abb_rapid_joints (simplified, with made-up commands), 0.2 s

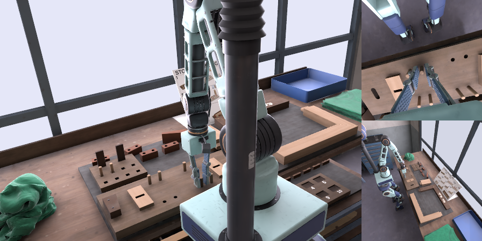R joints -1 19 -11 147 11 15 -15, 294 -46 71, 0 -1 -100, 10 100 -1, 21. Torso joints 376. Base. Camera -449 490 731, 76 -49 -43, -56 -82 -7
MoveAbsJ [-1.0,18.9,-10.9,146.8,11.4,14.9,-14.8], v10, fine, tool0;
g_MoveTo 20.7;
Set_torso [375.9];
Set_base [0.0,0.0,0.0];

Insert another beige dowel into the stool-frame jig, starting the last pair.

MoveAbsJ [-2.6,16.6,-12.5,146.8,10.0,17.2,-13.5], v60, fine, tool0;
g_MoveTo 25.9;
Set_base [-0.1,0.0,0.0];
